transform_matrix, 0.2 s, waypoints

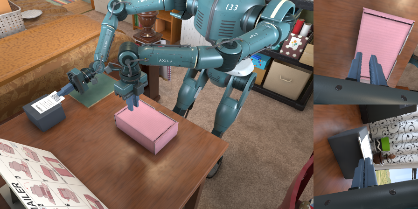R 690 -363 81, 99 3 -16, 16 1 99, 0. L 579 -19 158, 0 0 -100, -100 -2 0, 16. Base. Camera 969 447 724, -54 -49 -68, -67 74 0
right matrix: -0.034 0.162 0.986 0.690 0.999 0.009 0.033 -0.363 -0.004 0.987 -0.162 0.081; gripper: 0.000
left matrix: 0.017 -1.000 -0.004 0.579 -1.000 -0.017 -0.003 -0.019 0.003 0.004 -1.000 0.158; gripper: 0.016
base: 0.000 0.000 0.000

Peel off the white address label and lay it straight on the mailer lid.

right matrix: -0.034 0.173 0.984 0.689 0.999 0.010 0.033 -0.363 -0.004 0.985 -0.173 0.077; gripper: 0.001
left matrix: 0.017 -1.000 -0.006 0.580 -1.000 -0.017 -0.003 -0.019 0.003 0.006 -1.000 0.157
